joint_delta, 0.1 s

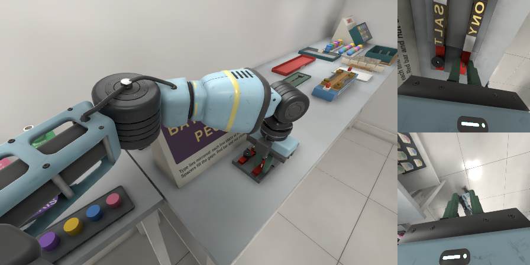R joints 117 82 -59 127 107 -111 78, 361 -383 984, 0 2 -100, -49 -87 -1, 26. L joints 125 0 -101 58 98 -83 29, 598 -17 832, -1 1 -100, -47 -88 0, 16. Torso joints 332. Base. Head 21 40. Camera 217 30 1242, 71 27 -65, 36 -93 0

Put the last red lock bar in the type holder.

L499500500501499501501510
